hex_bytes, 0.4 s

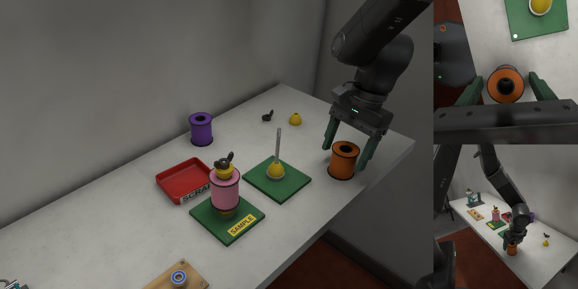R 258 500 607, -21 97 -15, -58 0 81, 80. Base. Camera 552, -2 61 79, 100 3 0

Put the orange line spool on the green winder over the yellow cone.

8027F881A8008008008C4800800800
